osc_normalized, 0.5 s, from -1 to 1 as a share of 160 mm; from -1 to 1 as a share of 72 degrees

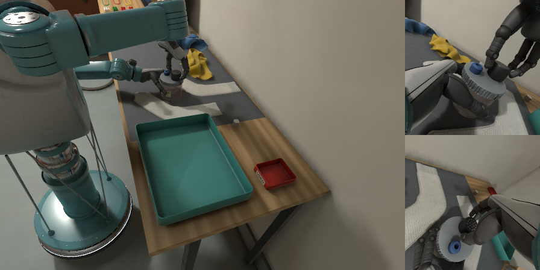R 504 -66 121, 0 0 -100, 35 -93 0, 49, tips 15 14 124, 21 79 125, 4 79 125. L 496 -40 43, 39 -84 -37, -91 -42 0, 86, tips 15 6 125, 22 -94 125, 5 -96 125. Base. Camera 50 -762 600, 49 52 -70, 80 -59 11

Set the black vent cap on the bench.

[-0.005, -0.001, 0.002, 0.000, 0.000, 0.022, 0.50, -0.001, 0.078, 0.000, 0.000, -0.082, 0.000, 0.000, -0.084, 0.000, 0.000, 0.000, 0.000, 0.000, 0.000, 0.000, -0.47, 0.000, 0.000, 0.000, 0.000, 0.000, 0.000, 0.000, 0.000, 0.000, 0.000, 0.000, 0.000]
